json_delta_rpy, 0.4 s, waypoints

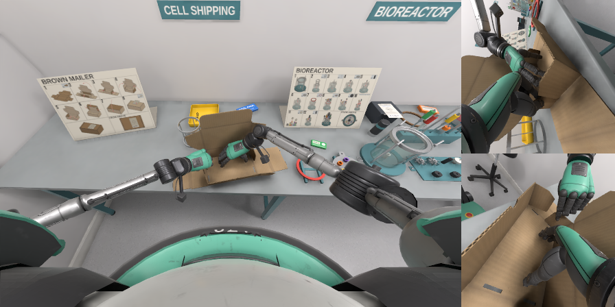R 456 -17 14, 9 4 -99, -21 98 2, 96, tips 15 -12 123, 21 106 124, 4 106 124, -13 107 122, -28 104 102. L 437 111 54, 60 5 -80, -23 97 -11, 0, tips 15 -40 123, 17 -51 125, 7 -45 63, -10 -43 56, -22 -42 51. Base. Head 0 54. Camera 78 -1 640, 57 0 -82, 0 -100 0

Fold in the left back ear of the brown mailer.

{"right": {"position": {"x": -0.4, "y": -1.4, "z": -11.9}, "rotation": {"roll": -2.1, "pitch": 0.4, "yaw": -0.2}, "thumb": {"thumb_x": 0.3, "thumb_y": 0.1, "thumb_z": 0.5}, "index": {"index_x": 0.1, "index_y": 0.0, "index_z": 0.0}, "middle": {"middle_x": -0.9, "middle_y": 1.8, "middle_z": 3.1}, "ring": {"ring_x": 0.1, "ring_y": -0.7, "ring_z": 0.0}, "little": {"little_x": 0.5, "little_y": 0.3, "little_z": -0.4}}, "left": {"position": {"x": -1.6, "y": 2.3, "z": -9.6}, "rotation": {"roll": -3.0, "pitch": -3.8, "yaw": 0.7}, "thumb": {"thumb_x": 12.5, "thumb_y": -30.4, "thumb_z": -14.8}, "index": {"index_x": 6.6, "index_y": 29.7, "index_z": -16.3}, "middle": {"middle_x": 0.0, "middle_y": 0.0, "middle_z": -0.1}, "ring": {"ring_x": -0.4, "ring_y": 0.5, "ring_z": -0.2}, "little": {"little_x": 0.4, "little_y": 0.0, "little_z": 0.0}}}
